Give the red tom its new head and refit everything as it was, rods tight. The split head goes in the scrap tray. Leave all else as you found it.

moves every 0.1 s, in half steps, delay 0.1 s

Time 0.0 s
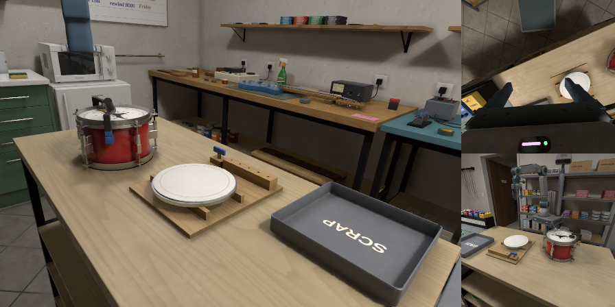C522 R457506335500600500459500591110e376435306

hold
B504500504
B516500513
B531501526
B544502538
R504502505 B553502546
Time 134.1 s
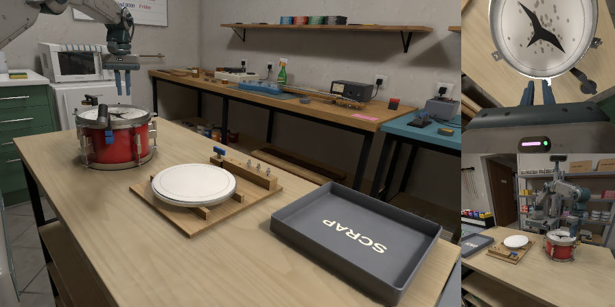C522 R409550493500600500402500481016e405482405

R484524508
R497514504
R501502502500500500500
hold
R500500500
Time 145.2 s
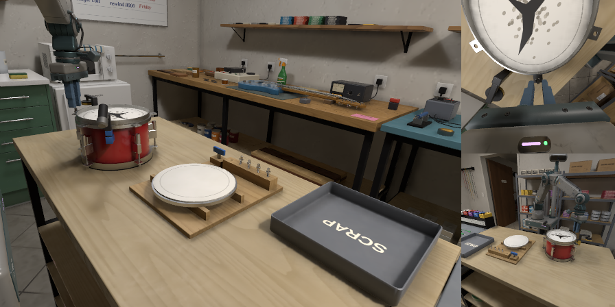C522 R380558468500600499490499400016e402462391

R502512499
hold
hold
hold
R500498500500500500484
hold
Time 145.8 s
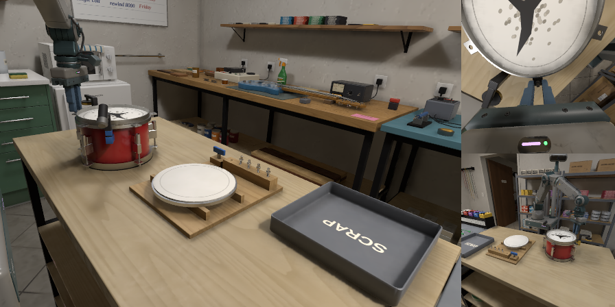C522 R381560468500600500490500401016e403463392

hold
hold
R500498500
R500496500
R500494500
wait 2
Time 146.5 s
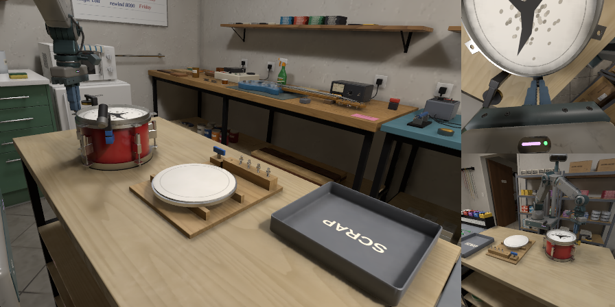C522 R381559468500600500490500401005e403463392

hold
R499478498
R499454498
R500434500
R506428499
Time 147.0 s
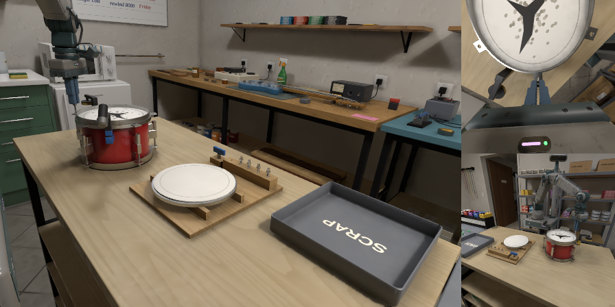C522 R380552468500600500490500401005e402461390

R524428495
R549436490
R585466484
R616496479
R628510477
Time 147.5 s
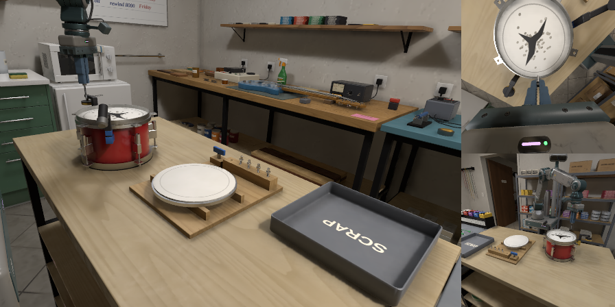C522 R394538466500600500490500401005e407456383

R628512477
R626512476
R626512476
R628512477e542504487
R628512477
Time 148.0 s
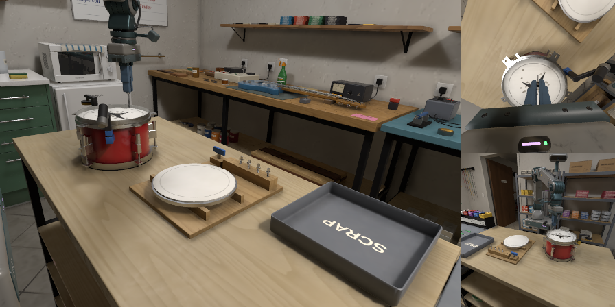C522 R429542460500600500490500401005e420454377

R627512478
R628512477
R628514477
R628512475
R628512475
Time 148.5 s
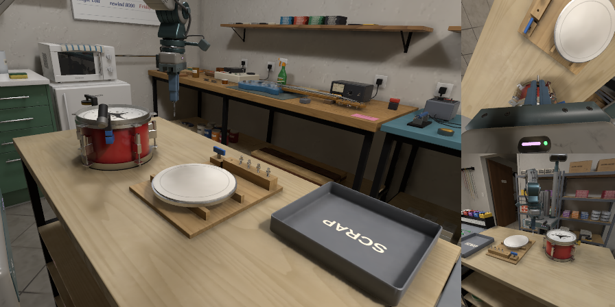C522 R464545454499600500490500401005e434459375

R628512477
R627514478
R620518479
R599538480
R571562486
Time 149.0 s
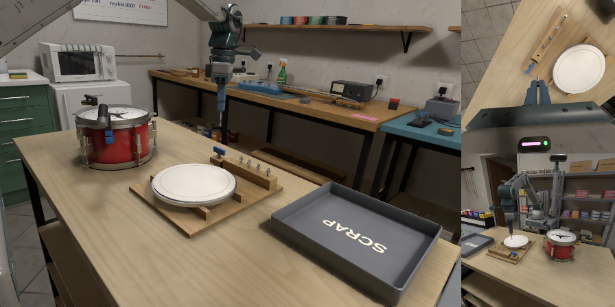C522 R497549448499600500490500401005e450471375

R537580494
R511584499
R500570500
R499550498
R499526498
